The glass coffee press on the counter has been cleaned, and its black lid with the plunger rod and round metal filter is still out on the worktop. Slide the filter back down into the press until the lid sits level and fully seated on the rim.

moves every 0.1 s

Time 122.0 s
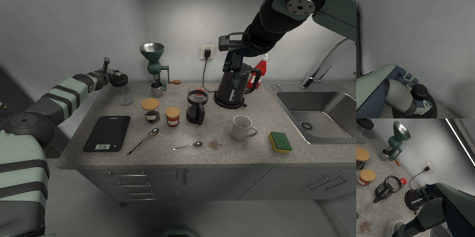C547 R539554342500600500499500600081t513490603i518589604m503590605r489590602e580515266 L421593419548542577585500447028t513489604i512432605m505463563r492466556e416565298

hold
hold
Lt500498500i500502500
Lt500495500i500505500
hold
Lt500495500i500505500
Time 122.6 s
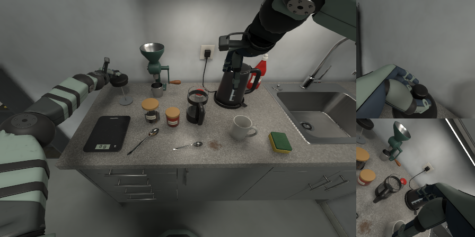C547 R539554342500600500499500600081t513490603i518589604m503590605r489590602e580515266 L421592419548542577585500447023t513486604i513436605m505463563r492466556e416565298

Lt500496500i500505500
Lt500496500i500505500
Lt500496500i500505500
Lt500496500i500505500
Lt500499500i500502500
Lt500495499i500506499m500500499r500500499
Lt501491498i501509497m500500497r500500497
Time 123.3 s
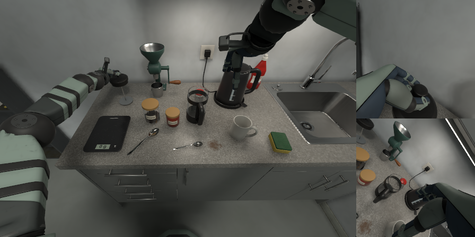C547 R539554342500600500499500600081t513490603i518589604m503590605r489590602e580515266 L421592419548542577585500447016t513482605i513442606m505463562r492466556e416565298

Lt501488498i501511497
Lm500500497
Lt501487497i502512497m500500497r500500498
Lr500500498
Lt501488497m500500497r500500498
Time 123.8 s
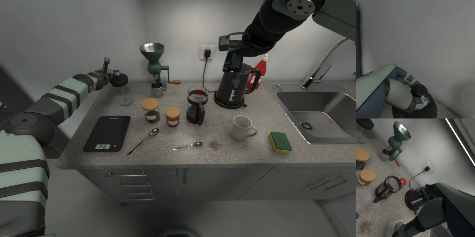C547 R539554342500600500499500600081t513490603i518589604m503590605r489590602e580515266 L421593419548542577585500447014t513480604i513443605m505463558r492466552e416565298

hold
Li501512497m500500497r500500498
hold
hold
L500498497m500499498r500499498
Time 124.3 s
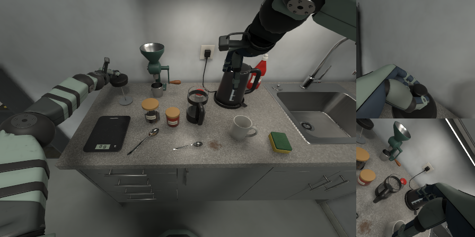C547 R539554342500600500499500600081t513490603i518589604m503590605r489590602e580515266 L421593419548542577585500447014t513480604i513443605m505463554r492466549e416565298

hold
hold
hold
L501496497r500499499
L501492496
L501486495
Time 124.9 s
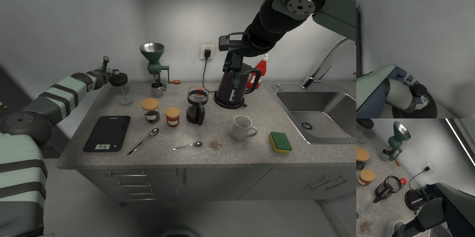C547 R539554342500600500499500600081t513490603i518589604m503590605r489590602e580515266 L421591418548542577585500447015t512480604i512443605m505462553r492464547e415564297

L501479493
L503470489500501501500
L505462486500503501500
L508456483500504501500
L512454480500505502500
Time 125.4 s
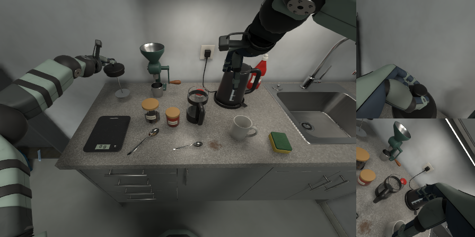C547 R539554342500600500499500600081t513490603i518589604m503590605r489590602e580515266 L424572412551543575582502443015t512480604i512443605m505462553r492464547e411553292

L517453477500507503500
L523453474500509504500e495478486
L530457473499510505500e498481487
L536462473499511505500e502480489
L542467474500512505500e505481491
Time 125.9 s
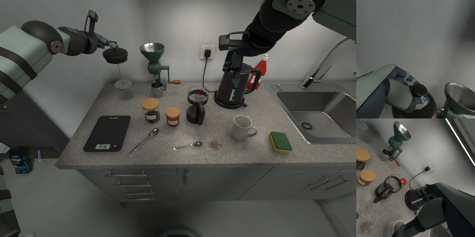C547 R539554342500600500499500600081t513490603i518589604m503590605r489590602e580515266 L439550399559548565571507430015t512480604i512443605m505462553r492464547e409541284

L547473476500513506500e508483494
L551479480499513506500e513486499
L554485484499512505500
L558490487500512505500
L560494489500513506500
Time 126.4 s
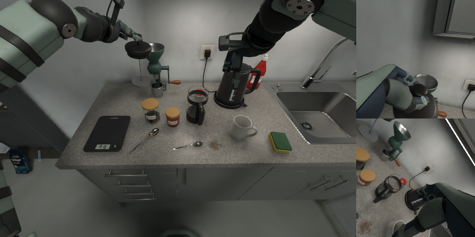C547 R539554342500600500499500600081t513490603i518589604m503590605r489590602e580515266 L468542390567555550552513415015t512480604i512443605m505462553r492464547e415533283

L560496492499513506500
L562497493500512505500
L562499493500512505500
L562500492500512505500
L558501491500510505500
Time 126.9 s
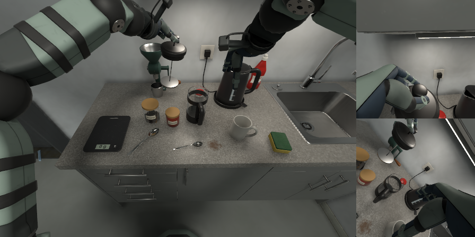C547 R539554342500600500499500600081t513490603i518589604m503590605r489590602e580515266 L502542386571563533529516406015t513480604i512443605m505462553r492464547e434530288

L553501491500509504500
L547502490500508503500
L539504490500506503500
L530504492500505502500
L521503493500503501500
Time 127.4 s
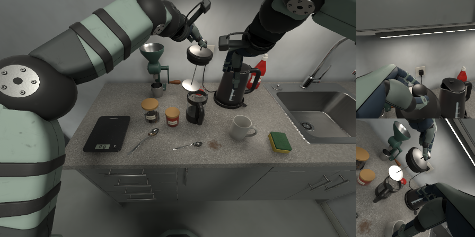C547 R539554342500600500499500600081t513490603i518589604m503590605r489590602e579515266 L523544382571567524517517403015t513480604i512443605m505462553r492464547e451530290

L512502495t499489497
L506500496501501500500
L502500497
hold
hold
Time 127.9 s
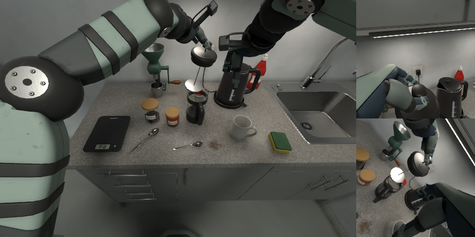C547 R539554342500600500499500600081t513490603i518589604m503590605r489590602e580515266 L527545380571567523515518403015t511480604i512443605m505462553r492464547e453530290

hold
hold
L498499498
L497499498
L497499498t502488498
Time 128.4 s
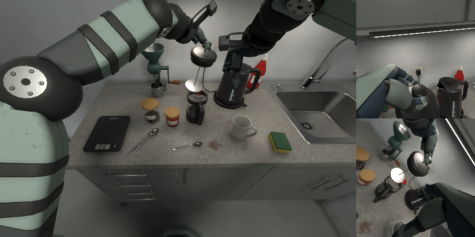C547 R539554342500600500499500600081t513490603i518589604m503590605r489590602e580515266 L527545380571567523515518403015t511480604i512443605m505462553r492464547e453530290

hold
hold
hold
L500499498
L501499498
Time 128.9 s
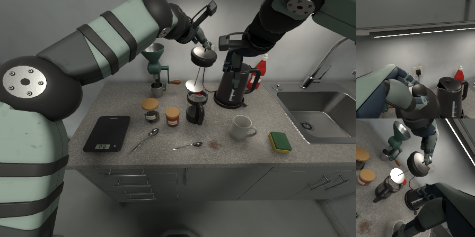C547 R539554342500600500499500600081t513490603i518589604m503590605r489590602e580515266 L527545380571567523515518403015t512480604i512443605m505462553r492464547e453530290

L502500497
L503500496
L504500496
L505499496
L504499496
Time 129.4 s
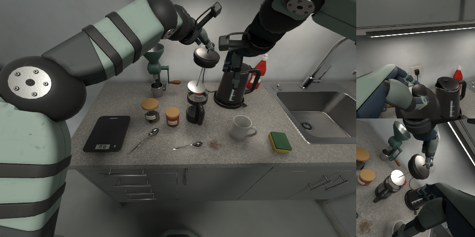C547 R539554342500600500499500600081t513490603i518589604m503590605r489590602e580515266 L530546379571567523515518403015t512480604i512443605m505462553r492464547e454530290

L503500496
L502501496
L501500497
hold
hold
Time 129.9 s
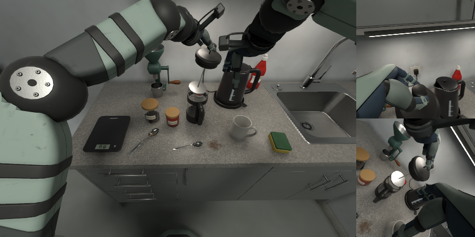C547 R539554342500600500499500600081t513490603i518589604m503590605r489590602e579515266 L531546379571567523515518403015t512480604i512443605m505462553r492464547e455530290

hold
L499500498
L498502498
L498503499
L498503499
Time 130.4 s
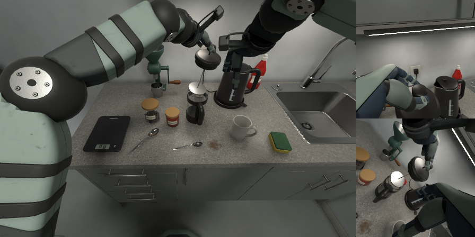C547 R539554342500600500499500600081t513490603i518589604m503590605r489590602e580515266 L531547379571567523515518403015t512480604i512443605m505462553r492464547e454530290

L499503499
L499503499
L500503497
L501502496t500488497e501505503
L502502495
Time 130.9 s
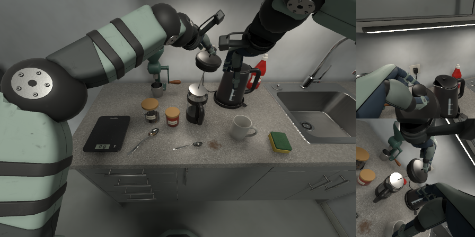C547 R539554342500600500498500600081t513490603i518589604m503590605r489590602e579515266 L532549378571567523515518403015t512480604i512443605m505462553r492464547e454531291

L502502495500500501500
L502501495
L501502496500500500500
L500504497
L499505498
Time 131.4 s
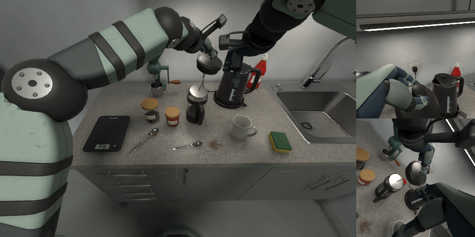C547 R539554342500600500499500600081t513490603i518589604m503590605r489590602e579515266 L533551377570567523515517403015t512480604i512443605m505462553r492464547e454532291

L499505498
L498505498
L498504498
hold
hold
L499500499
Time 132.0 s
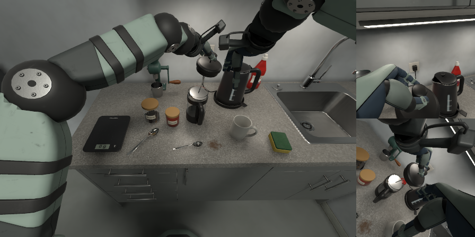C547 R539554342500600500499500600081t513490603i518589604m503590605r489590602e579515266 L533553377570567523515517403015t512480604i512443605m505462553r492464547e452532291

L497505500499500499500
L495511502498500498500
L493519504497500497500
L491525506497500497500
L489533508496500496500
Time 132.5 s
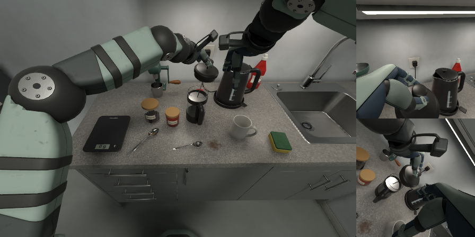C547 R539554342500600500499500600081t513490603i518589604m503590605r489590602e579515266 L530562379573565520516513402015t512480604i512443605m505462553r492464547e449536294

L488537509495500495500
L489536508495500495500
L491529506496500496500
L493521504497500497500
L495514502498500498500
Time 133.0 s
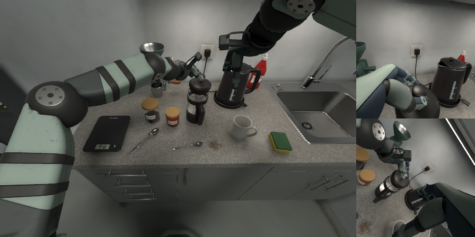C547 R539554342500600500499500600081t513490603i518589604m503590605r489590602e580515266 L526579384578561515517503401015t512480604i512443605m505462553r492464547e444546299

L497506500499500499500
hold
hold
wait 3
L500498499
hold
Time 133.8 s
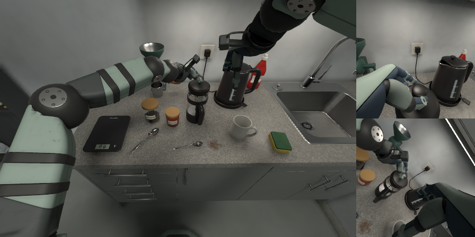C547 R539554342500600500499500600081t513490603i518589604m503590605r489590602e579515266 L525581384578560515517502401015t512480604i512443605m505462553r492464547e443547300

hold
L499499498
hold
L498500498
L498502498
L499504498
L499504499
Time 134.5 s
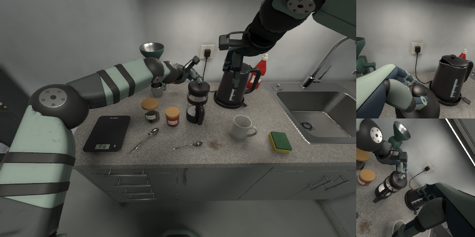C547 R539554342500600500499500600081t513490603i518589604m503590605r489590602e579515266 L525582384578560515517502401015t512480604i512443605m505462553r492464547e443548300

L499503499
L499503498
L499504498
L499504499
L499504499
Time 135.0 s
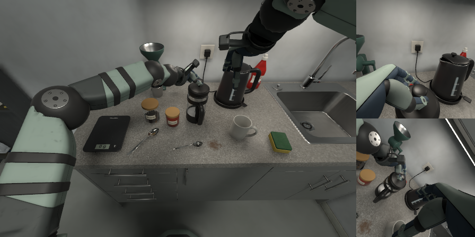C547 R539554342500600500499500600081t513490603i518589604m503590605r489590602e579515266 L525584384578560515517502401015t512480604i512443605m505462553r492464547e443549301

L499504498
L499503498
L499503498
L499503498
L499503498
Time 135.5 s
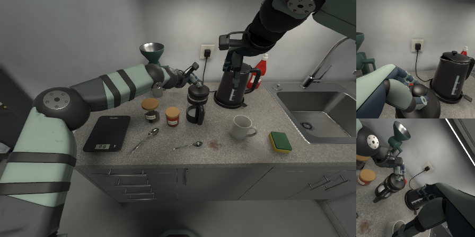C547 R539554342500600500499500600081t513490603i518589604m503590605r489590602e579515266 L525586384578560515517502401015t512480604i512443605m505462553r492464547e442550301

L499499499
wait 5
Lt501492498i501508498
Lt500498500i500502500
Lt500501500i500499500
hold
Lt500501500i500499500
Li500499500
Lt500504500i500496500
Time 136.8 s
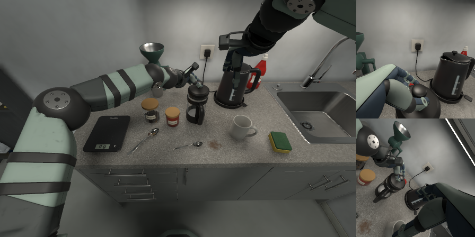C547 R539554342500600500499500600081t513490603i518589604m503590605r489590602e579515266 L525586384578560515517502401018t512482604i512440606m505462553r492464547e442550301

hold
Lm500500501r500501501
Lt500501500m500501505r500501504
Lt501500500m500502506r500502506
Lm500501506r500501506
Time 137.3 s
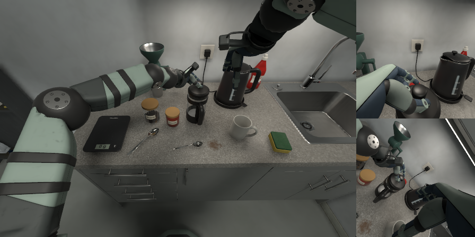C547 R539554342500600500499500600081t513490603i518589604m503590605r489590602e579515266 L525586384578560515517502401023t512486604i512437606m505463557r492466550e442550301

Lm500500505r500501505
hold
hold
L495495497t500502500i500498500m500500501
L489490496t500505500i500494500
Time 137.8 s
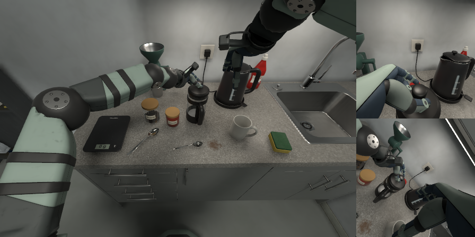C547 R539554342500600500499500600081t513490603i518589604m503590605r489590602e579515266 L524586384578560515517502401023t512486604i512436606m505464562r492467555e442549301

L483484495t500508500i500491500
L478480494t500510500i500489500
L473474493t500512500i500489500
L469471493t500510500i500491500
L471473493
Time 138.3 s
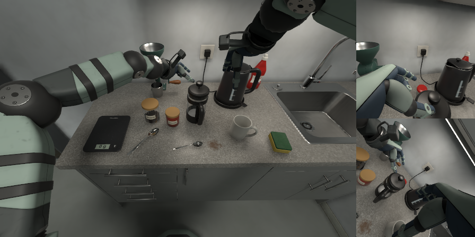C547 R539554342500600500499500600081t513490603i518589604m503590605r489590602e580515266 L512574382578560515517502401044t512499605i512421606m505464562r492467555e431543296

L476477494
L483484495
L488488497
L494494498
hold
